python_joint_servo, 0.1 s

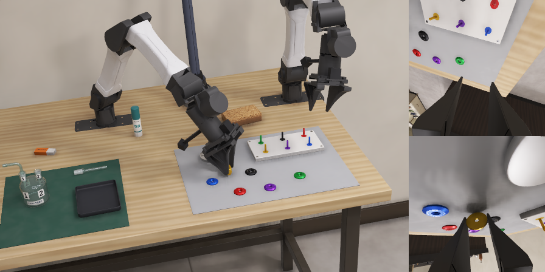R joints 37 31 93 21 77 -17, 443 23 20, 32 52 -80, -85 52 0, 32. L joints -4 7 92 62 78 1, 401 288 145, 33 -19 -92, -2 98 -20, 44. Camera 1950 -177 1023, -86 8 -51, 14 99 -7
right.servo_j([0.652, 0.544, 1.618, 0.361, 1.351, -0.299])
right.gripper.move(0.032)
left.servo_j([-0.073, 0.118, 1.606, 1.087, 1.358, 0.013])
left.gripper.move(0.044)

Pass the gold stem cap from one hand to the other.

right.servo_j([0.646, 0.519, 1.670, 0.325, 1.346, -0.303])
right.gripper.move(0.031)
left.servo_j([-0.093, 0.082, 1.627, 1.074, 1.472, 0.013])
